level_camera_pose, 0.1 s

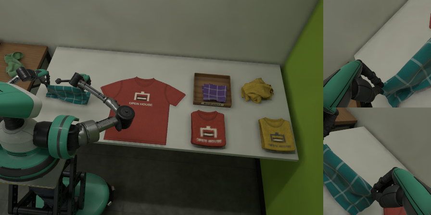R -448 1342 1069, -1 100 0, -8 0 100, 0, tips 15 44 124, 22 53 126, 4 49 125, -13 47 121, -28 49 109. L -672 1357 1112, 1 100 1, -29 1 -96, 0, tips 12 -42 123, 22 -48 125, 9 -53 126, -12 -47 121, -28 -49 109. Base. Camera 2262, 2 82 57, 100 -2 0
R388836517499600500492500600000t500500500i500500500m500500500r500500500l500500500 L332839528501600501471501404000t500500500i500500500m500500500r500500500l500500500 B500500500

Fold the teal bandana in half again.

R388834516t505536478i497477488m501488493l500501500 L330834524501600500473501404000t509464479i496521489m496513493r500499500
